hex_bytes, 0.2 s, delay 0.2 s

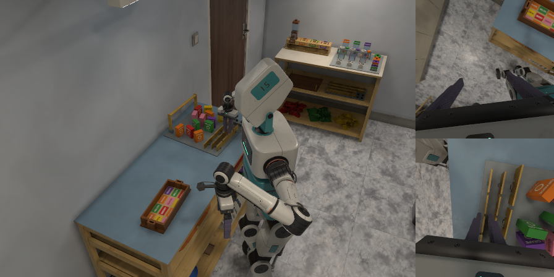R 100 1391 1883, 0 100 -1, -84 1 54, 21. L 36 1103 897, 0 100 0, -15 0 99, 128. Base. Camera 1481, -1 61 79, 100 2 0

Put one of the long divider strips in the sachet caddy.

7FF7FF807800800800D89800800800800800800000800800800
